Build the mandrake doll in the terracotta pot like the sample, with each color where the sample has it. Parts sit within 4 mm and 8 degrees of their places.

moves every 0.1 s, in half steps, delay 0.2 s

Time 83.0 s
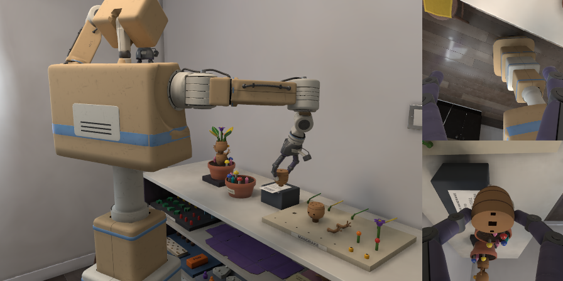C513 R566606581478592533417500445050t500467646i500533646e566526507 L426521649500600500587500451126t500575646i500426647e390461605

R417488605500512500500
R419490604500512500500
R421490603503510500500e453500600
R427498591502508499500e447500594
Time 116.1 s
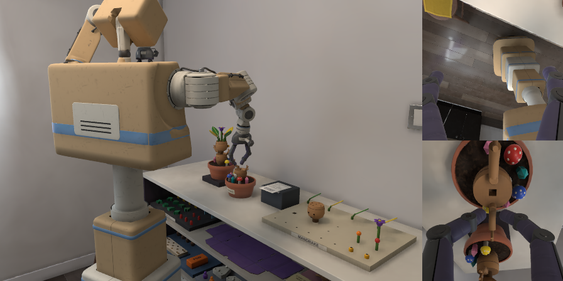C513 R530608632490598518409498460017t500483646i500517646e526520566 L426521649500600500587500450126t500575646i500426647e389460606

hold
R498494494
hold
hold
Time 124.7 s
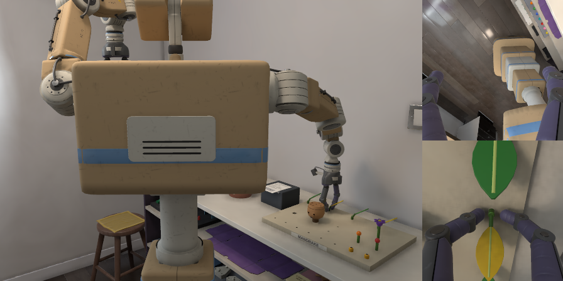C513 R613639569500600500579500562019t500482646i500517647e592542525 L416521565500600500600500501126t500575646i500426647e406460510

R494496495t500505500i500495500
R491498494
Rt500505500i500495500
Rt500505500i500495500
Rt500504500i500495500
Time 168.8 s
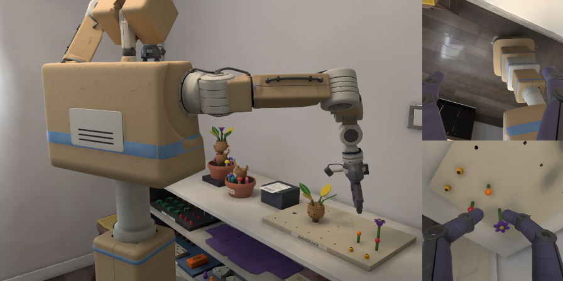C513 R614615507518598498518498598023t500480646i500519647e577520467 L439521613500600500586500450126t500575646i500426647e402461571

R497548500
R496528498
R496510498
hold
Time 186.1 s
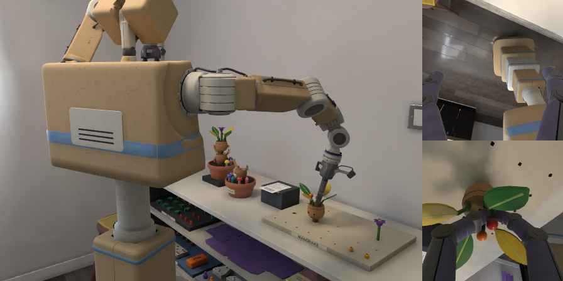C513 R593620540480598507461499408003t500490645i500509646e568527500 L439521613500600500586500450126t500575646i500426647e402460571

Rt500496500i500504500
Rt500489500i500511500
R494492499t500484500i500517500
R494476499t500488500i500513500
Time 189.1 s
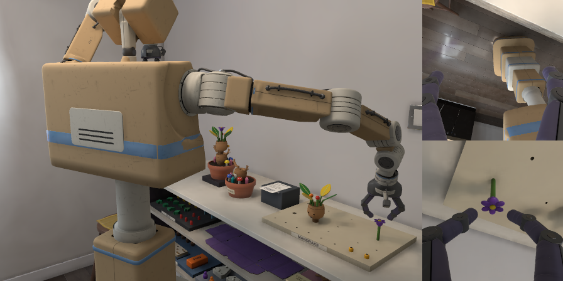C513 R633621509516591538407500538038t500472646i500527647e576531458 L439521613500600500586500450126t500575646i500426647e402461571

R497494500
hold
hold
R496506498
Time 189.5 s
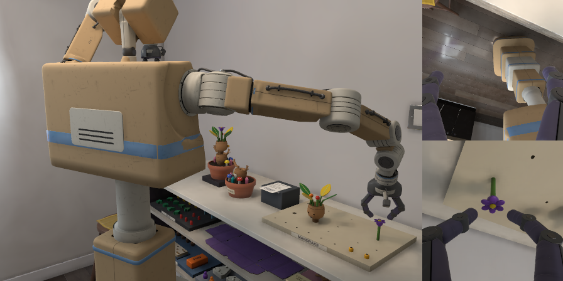C513 R633620509516591538407500538038t500472646i500527647e576531459 L439521613500600500586500450126t500575646i500426647e402461571

R496518498
R496530498
R494536499
R496530498
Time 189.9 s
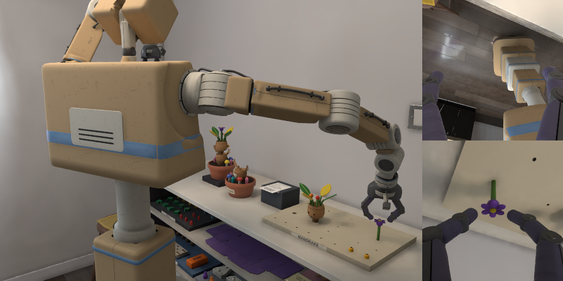C513 R633625509515591538407500538038t500472646i500527647e576534460 L439521613500600500586500450126t500575646i500426647e402461571

R494518499
R496504498
hold
hold
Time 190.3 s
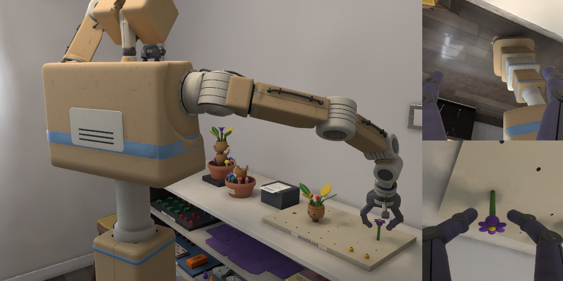C513 R633630509515591538407500538038t500472646i500527647e576537462 L439521613500600500586500450126t500575646i500426647e402461571

hold
R496498501t500504500i500495500
R496500501
R497500500t500504500i500495500
Rt500504500i500495500
Rt500504500i500495500
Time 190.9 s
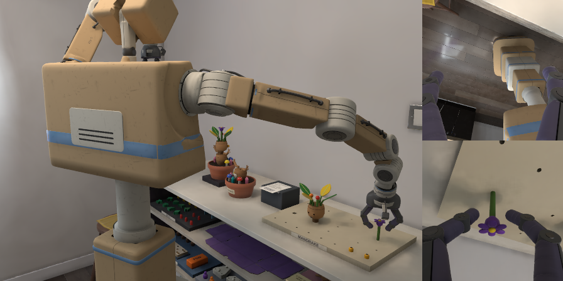C513 R633630509516591538407500538032t500475646i500524647e575537463 L439521613500600500586500450126t500575646i500426647e402461571

Rt500504500i500495500
Rt500504500i500495500
R494496499t500504500i500495500
Rt500504500i500495500
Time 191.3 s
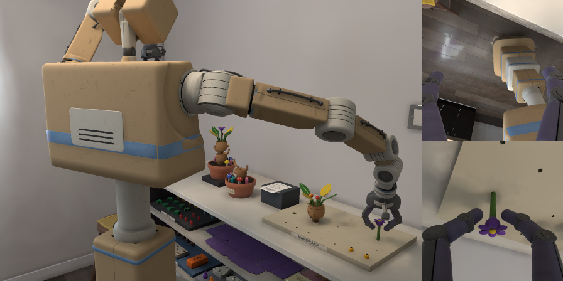C513 R633630509516591538407500538022t500480646i500518647e575538463 L439521613500600500586500450126t500575646i500426647e402461571

Rt500504501i500495500
Rt500504501i500495500
Rt500505500i500495500
Rt500506500i500494500
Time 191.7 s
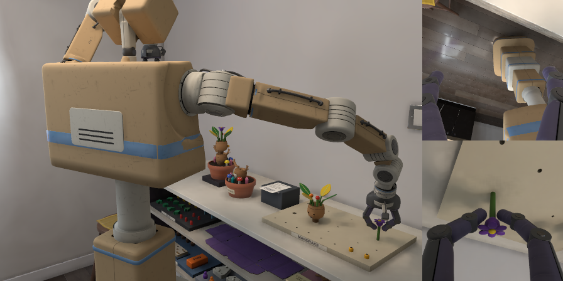C513 R633630509516591538407500538011t500485646i500513647e575538463 L439521613500600500586500450126t500575646i500426647e402461571

Rt500502499i500497499
R496490498t500504498i500492496
R496482498t500506497i500488494
R497468500i500489495
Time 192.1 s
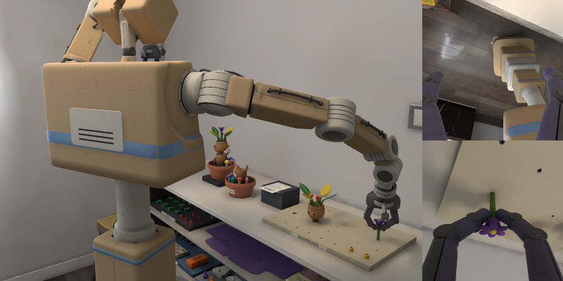C513 R633630509515591538407500538005t500488647i500510648e575537463 L439521613500600500586500450126t500575646i500426647e402461571

R497454500t500507497
R496426498
R494402499498494501500
R491394504496480501500
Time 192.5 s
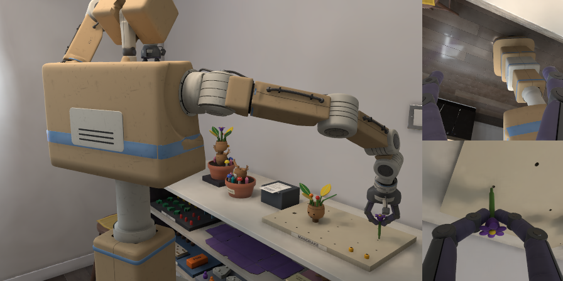C513 R633625509516591538407500538003t500489646i500509647e576534460 L439521613500600500586500450126t500575646i500426647e402461571

R482400513494466502500
R468414528494460502500
R451428542494456502500
R434450556496452501500
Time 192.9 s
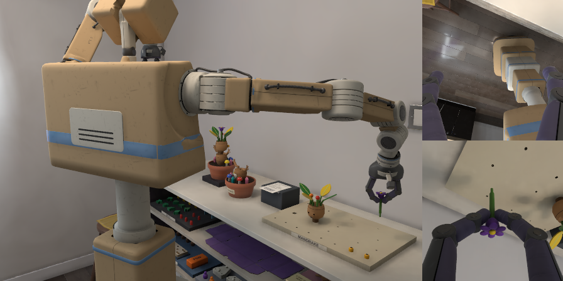C513 R631603511509592537403501522003t500489646i500509646e577522460 L439521613500600500586500450126t500575646i500426647e402461571

R422464567497446502500
R416480572498444501500
R417490573501446502500e497484551
R414498573502446503500e497492558
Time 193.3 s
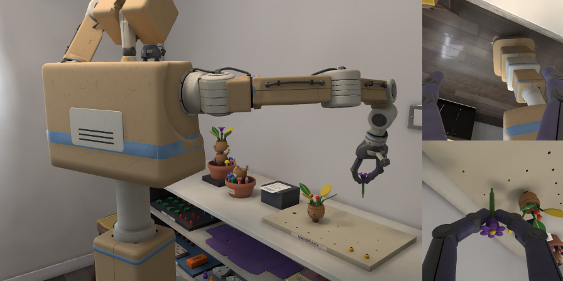C513 R617594523496593535401501486003t500489646i500509646e577518467 L439521613500600500586500450126t500575646i500426647e402461571

R418502571504448502500e492500562
R425518563505456504500e493510559
R437534552505464504500e492516555
R457552533504478502500
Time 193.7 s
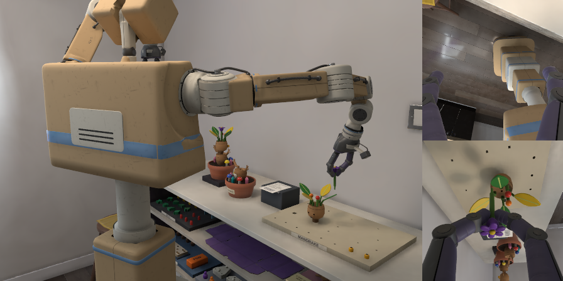C513 R602594537483593533411500454003t500489646i500509646e576517475 L439521614500600500586500450126t500575646i500426647e402461571

R477560516503490500500
R492548503
R496530498
R496512498
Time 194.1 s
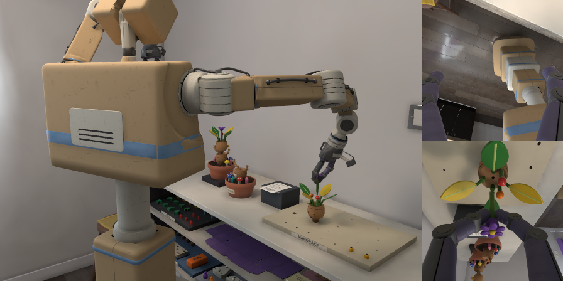C513 R593605545475592531421500439003t500489646i500509646e575521483 L439521614500600500586500450126t500575646i500426647e402461571

R496502498
hold
hold
hold
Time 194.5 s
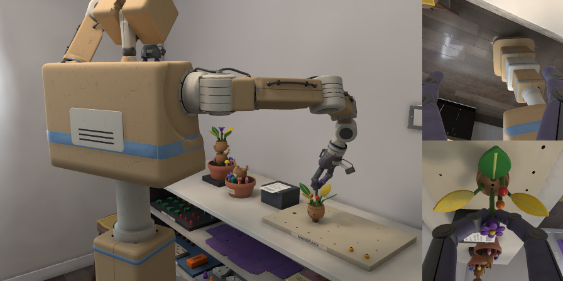C513 R593609545476592531421500439003t500489646i500509646e575524483 L439521613500600500586500450126t500575646i500426647e402461571

hold
hold
R498496497
hold
R496496498
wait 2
R496500498500498500500
R496504498500496503500
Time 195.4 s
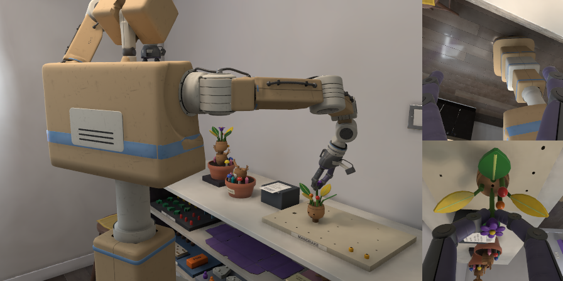C513 R593609545476592532421500439003t500489646i500509646e575524483 L439521613500600500586500450126t500575646i500426647e402461571

R496506498498496504500
R494504499
R494502499
R496500498
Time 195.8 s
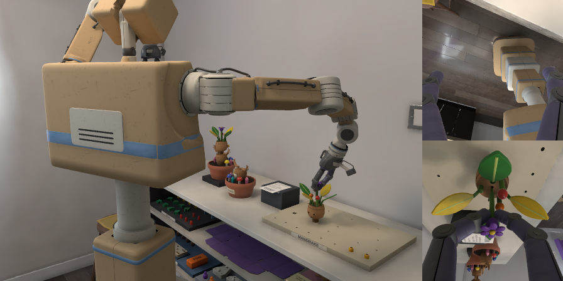C513 R593610545473591530422498437003t500489646i500509646e574525485 L439521613500600500586500450126t500575646i500426647e402461571

R496500498
R496500498
R496500498
R496502498
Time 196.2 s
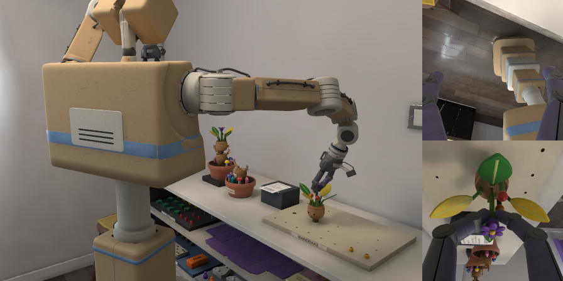C513 R593611545473592530422498437003t500489646i500509646e574525486 L439521613500600500586500450126t500575646i500426647e402461571

R494506499
R494508499
R496506498
R496502498
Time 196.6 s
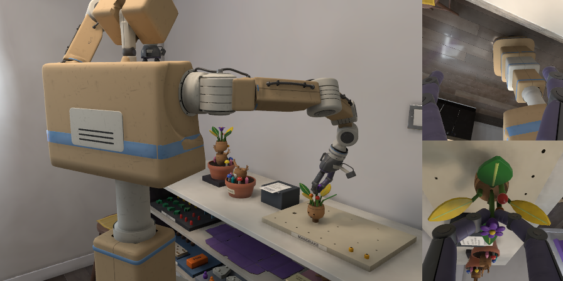C513 R593613545473591530422498437003t500489646i500509646e574526486 L439521613500600500586500450126t500575646i500426647e402461571

hold
hold
R496496498t500505498
R496494498t500502499i500496498
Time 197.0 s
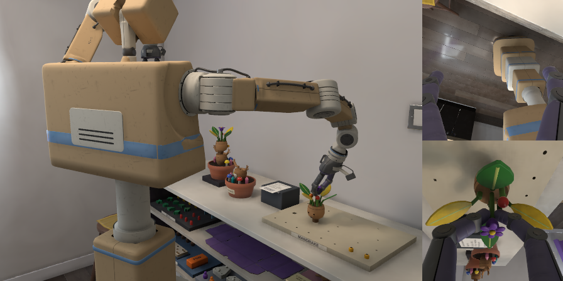C513 R593614545473592530422498437003t500490646i500509646e574527487 L439521613500600500586500450126t500575646i500426647e402461571

Rt500499500i500501500
Rt500498500i500503500
Rt500496500i500504500
Rt500487500i500514500
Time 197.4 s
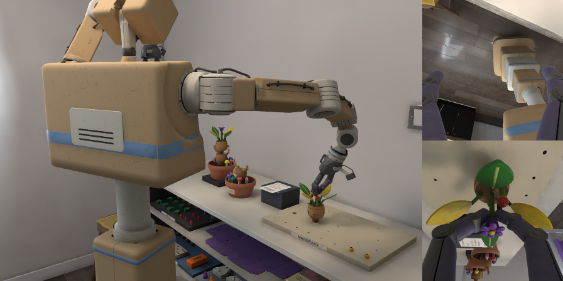C513 R593614545473592530422498437005t500488646i500510647e574527487 L439521613500600500586500450126t500575646i500426647e402461571

Rt500477500i500524500
Rt500471500i500531500
Ri500523500
R496494498
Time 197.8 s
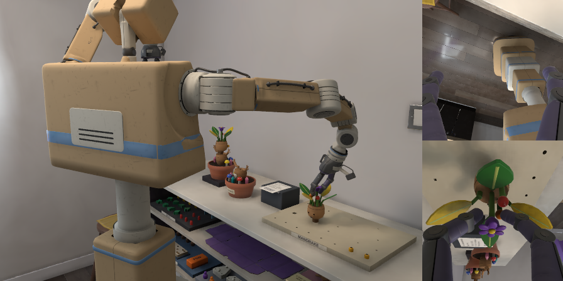C513 R593614545473592530422498437040t500470646i500527647e574527487 L439521613500600500586500450126t500575646i500426647e402461571

R496480498t500493500i500509500
R496462498t500494500i500509500
R494430499t500497500i500505500
R492406499500498500500t500501500i500501500
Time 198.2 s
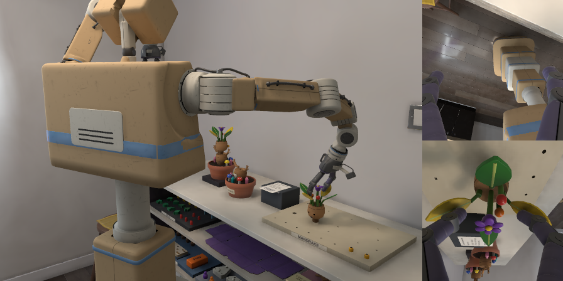C513 R593611545473592530422498437073t500455646i500544647e574525486 L439521613500600500586500450126t500575646i500426647e402461571

R478406503502498506500t500501500i500499500
R458424510505496514500
R433468520509492523500
R415510526516490533500i500499500
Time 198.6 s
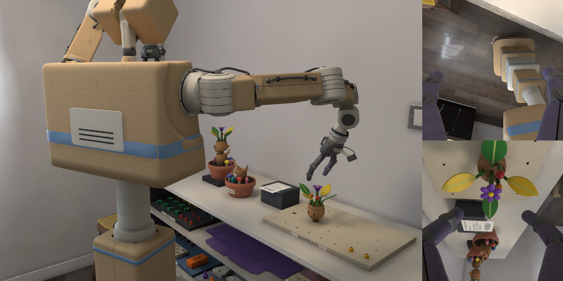C513 R592596545472591531423498437076t500454646i500546647e575517483 L439521613500600500586500450126t500575646i500426647e402461571

R408540526520494539500
R409552523522500541500
R416552516521506537500
R424548507520510532500
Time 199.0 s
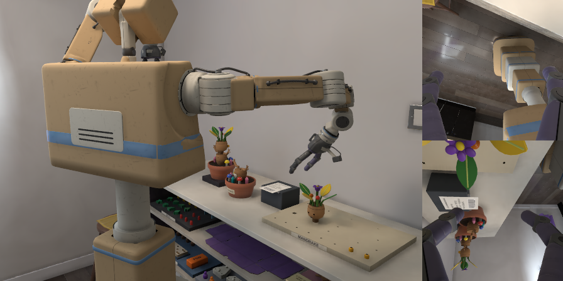C513 R576596550452579537428488432075t500454646i500546647e575522481 L439521614500600500586500450126t500575646i500426647e402461571

R451534490517512524500
R481526469517512520500
R522512448518516519500
R554502430518522519500
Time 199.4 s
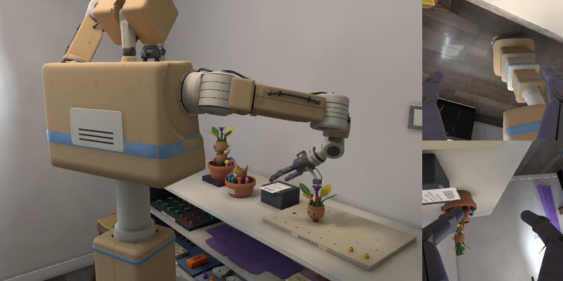C513 R561605553438561549428480434075t500454646i500545647e575536473 L439521613500600500586500450126t500575646i500426647e402461571

R571490420517528517500
R572482422518532515500
R571476420517534510500
R569472422513534505500
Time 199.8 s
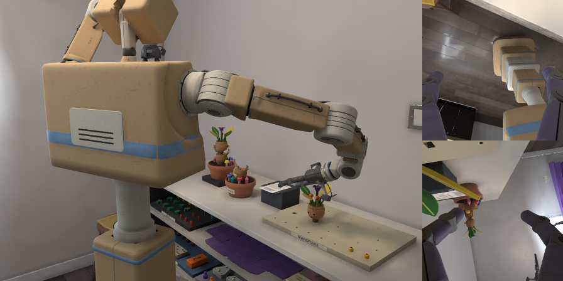C513 R573606538441545568420478445075t500454646i500545647e574540454 L439521613500600500586500450126t500575646i500426647e402461571

R568474423509534499500
R567486425507534493500
R552520439506532488500
R534558459504530485500
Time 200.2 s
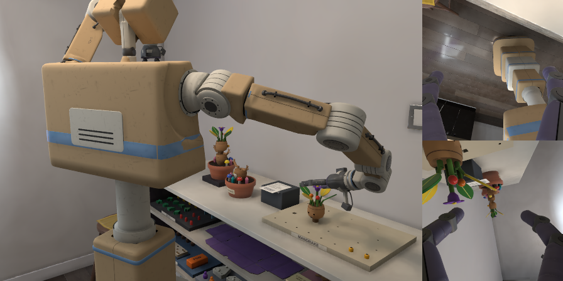C513 R587601524456537582410480461075t500454646i500545647e571538441 L439521613500600500586500450126t500575646i500426647e402461571

R515590480502526482500
R502602499499522478500
R493600522499518481500
R488584542499512488500
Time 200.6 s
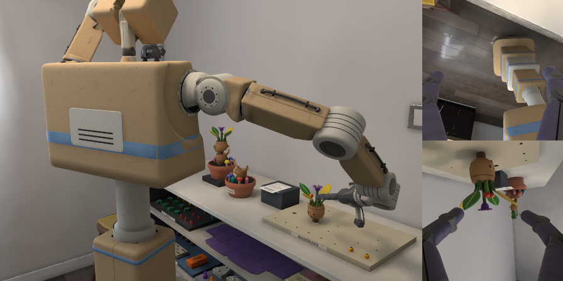C513 R596614515480539590402492482075t500454646i500545647e566546435 L439521613500600500586500450126t500575646i500426647e402461571

R488552560498506494500
R487524565
R490506551
R491500533
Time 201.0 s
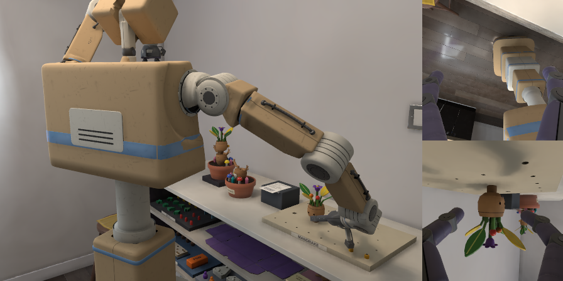C513 R596629523489540591401500488075t500454646i500545647e564556441 L439521613500600500586500450126t500575646i500426647e402461571

R496496515
R496496505
hold
hold
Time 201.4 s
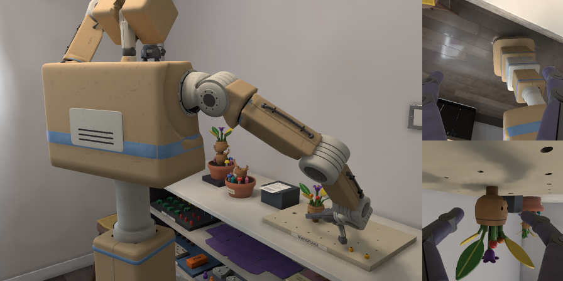C513 R595630531490541591401500489075t500454646i500545647e564558445 L439521613500600500586500450126t500575646i500426647e402461571

R497496507
R496498515
R495498528
R494500541502498499500
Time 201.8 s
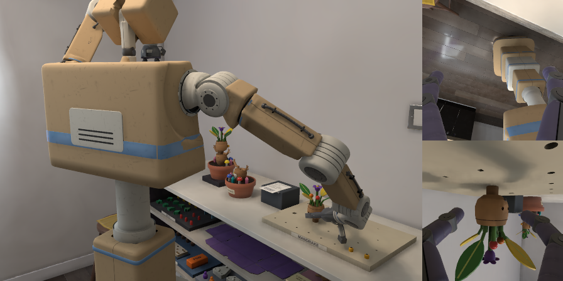C513 R594631533490541591401500489075t500454646i500545647e564559446 L439521613500600500586500450126t500575646i500426647e402461571

R493500542
R492498537500498500500
R493498525
R496498515
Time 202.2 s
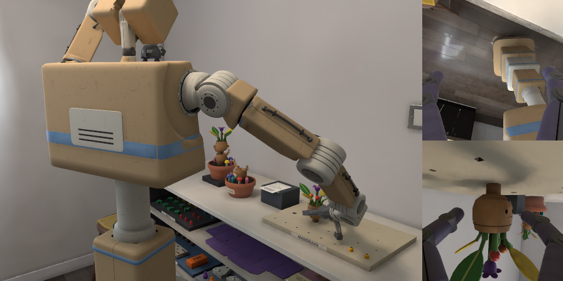C513 R594631541489540591401500487075t500454646i500545647e564561452 L439521614500600500586500450126t500575646i500426647e402461571

hold
hold
hold
R496496501t500505500i500495500
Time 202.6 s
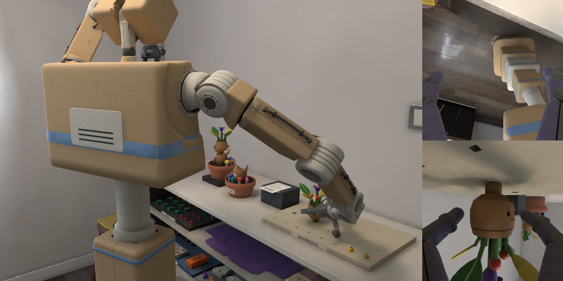C513 R593632543488540591401500487075t500454646i500545647e565561454 L439521613500600500586500450126t500575646i500426647e402461571

R497496502
R497496502t500505500i500495500
R497496500499498498500t500505500i500495500
Rt500505500i500495500
R497494500500500500500t500505500i500495500
